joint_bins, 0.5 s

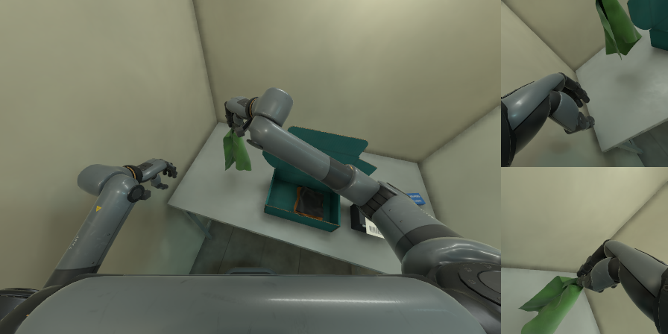R joints 41 30 -45 116 24 -65 35, 576 61 364, 26 21 -94, 74 57 34, 0, tips 16 38 124, 24 51 125, 6 50 125, -14 43 56. L joints -22 37 1 136 35 -64 4, 442 303 216, 9 -3 -100, -95 28 -9, 30, tips 17 -24 124, 26 -70 124, 6 -70 124, -15 -70 121. Torso joints 820. Base. Head 0 54. Camera 123 0 745, 58 0 -81, 0 -100 0

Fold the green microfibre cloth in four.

128 128 128 128 128 128 128 0 128 128 128 128 128 128 128 128 128 128 128 128 128 128 128 128 128 127 128 79 128 128 128 128 128 128 128 128 128 128 128 128 93 128 128 128 128 128
